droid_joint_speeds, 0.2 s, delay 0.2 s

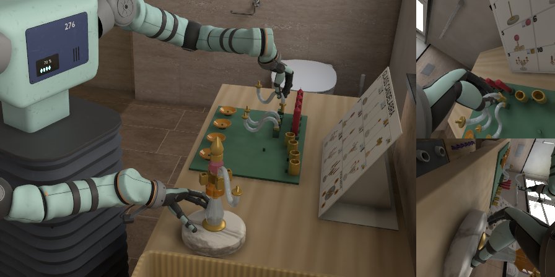R joints 40 29 -68 94 4 -27 -4, 469 35 36, 80 14 -59, -11 99 8, 79, tips 3 -6 103, 13 87 104, 3 85 105. L joints 16 62 -4 104 74 -130 134, 426 525 171, 1 0 -100, -23 -97 0, 6, tips 13 -29 104, 20 -47 106, 5 -48 105. Torso joints 289. Base. Camera 1036 -834 818, -47 74 -48, 84 55 2

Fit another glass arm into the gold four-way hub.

[0.00, 0.00, 0.00, 0.00, 0.00, 0.00, 0.00, 0.03, 0.000, 0.000, 0.000, 0.000, 0.000, 0.000, 0.000, 0.000, 0.000, 0.27, -0.08, -0.20, 0.19, 0.04, 0.05, -0.40, 1.00, 0.000, 0.000, 0.000, 0.000, 0.000, 0.000, 0.000, 0.000, 0.000, 0.000, 0.000, 0.000, 0.00]
